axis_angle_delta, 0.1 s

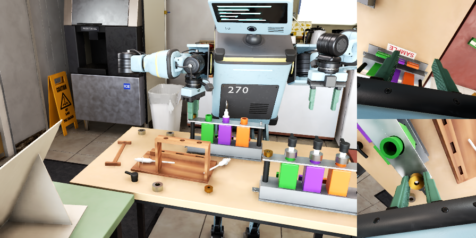R 360 -250 155, 0 0 -100, 88 -48 0, 25. L 500 200 251, 0 0 -100, 2 100 0, 62. Base. Camera 1571 -187 576, -94 -9 -34, -10 99 0

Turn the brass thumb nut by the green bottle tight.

right position: 0.0 0.0 0.0; rotation: 0.00 0.00 -1.00 11.5; gripper: 2.3
left position: 0.0 0.0 0.0
base: 0.0 0.0 0.0
